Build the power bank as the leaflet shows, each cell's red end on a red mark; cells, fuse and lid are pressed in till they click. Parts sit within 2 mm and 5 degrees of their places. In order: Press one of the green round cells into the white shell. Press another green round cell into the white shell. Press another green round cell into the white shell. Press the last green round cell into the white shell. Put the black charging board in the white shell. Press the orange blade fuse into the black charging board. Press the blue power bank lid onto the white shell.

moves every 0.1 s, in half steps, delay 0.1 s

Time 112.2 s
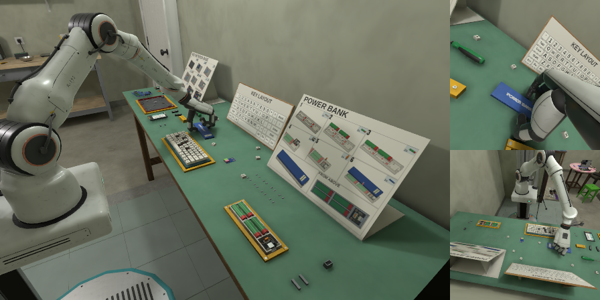C530 R470639536500600500592500539029t523531656i523602658m509561605r486557594l470555585e410515439

Rt500504499i500496499
Ri500495500
hold
Rt500504499i500497499m500500499
Rt501510497i501493497m500500496r500501496l500501497
Rt501515495i502488495m500499495r500500496l501500496
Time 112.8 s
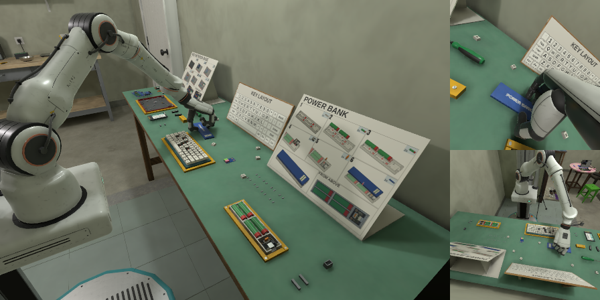C530 R470638536500600500592500539023t524534655i524597657m509561605r486557594l470555585e410515439

Ri502487495m500500495r500500496l501501496
Rt501516494m500500495r500500496l501501496
Rm500500496r500500496
Ri502486494m500500496r500501496l500501497
Rt502516495m500500496r500501496l500501497
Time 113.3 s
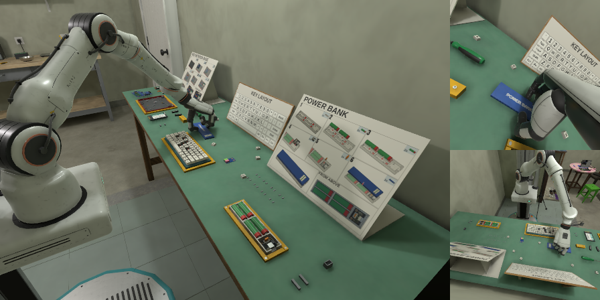C530 R470639536500600500592500539023t524535655i524597657m509561597r486557587l470557578e410515439

R501486496m500500496r500501496l500501497
R503464491m500501496r499501496l500501497
R504434487
R503410483t501516494m500502498r499502498l500501498
R511396472500498500500
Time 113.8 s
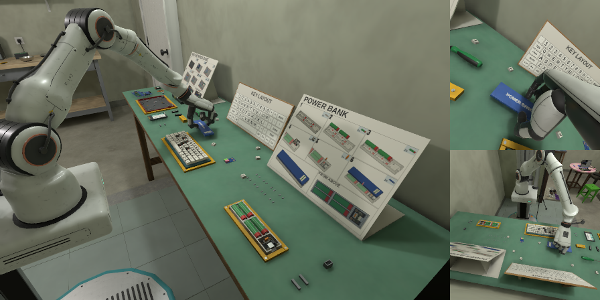C530 R471632534500600500592500539023t524535656i524597657m509562591r486558581l469559574e409511436

R522396451
R540418428500498500500m500501499r500502499
R556454405
R567482388
R569494388498498502500
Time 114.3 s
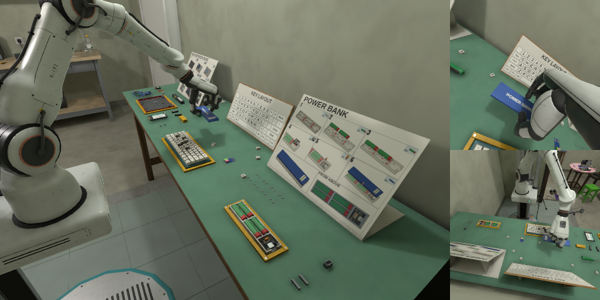C530 R479610519501600501591499541024t524535656i524597657m509564589r486561579l469559572e408496420

R569496388498498500500
R567498388
R569498386500498500500
R569498386
R567496388498500498500
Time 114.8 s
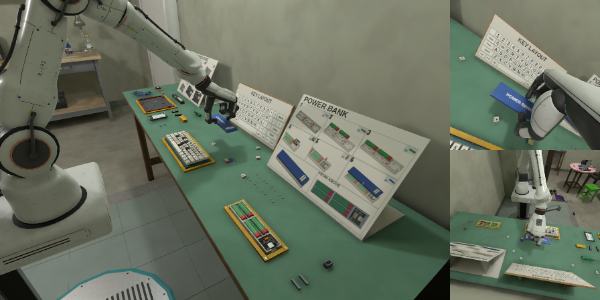C530 R498610490500600500590500543024t524535656i524597657m509564589r486561579l469559572e412490405

R565496387498500498500
R554496385
R543498376
R527498377498498498500
R512498388
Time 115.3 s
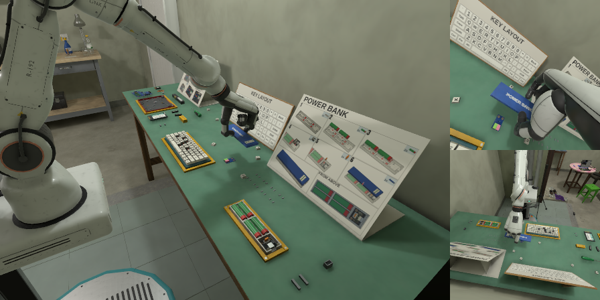C530 R514610459500600500590500543024t524535656i524597657m509564589r486561579l469559572e415487393

R505498393
R504498396
R504498398498498500500
R504500396
R502502388
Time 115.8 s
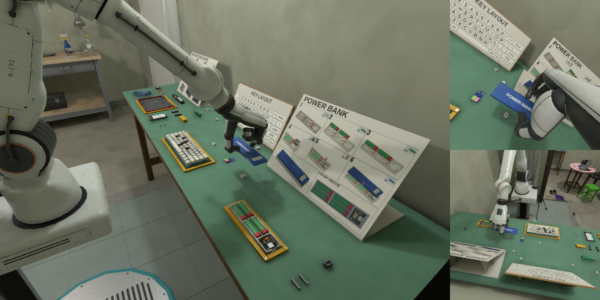C530 R516609431501600500589499545024t524535656i524597657m509564589r486561579l469559572e411483383

R501500384498498500500
R500502378
R501502372
R501502370498498502500
R502512376
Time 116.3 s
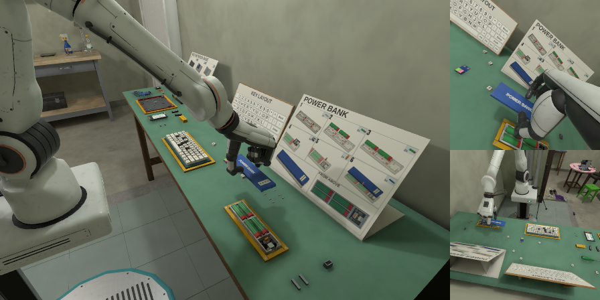C530 R517609399501600501589498546024t524535656i524597657m509564589r486561579l469559572e408482374

R502538390496498503500
R501564414
R500576453
R497570484
R498550500
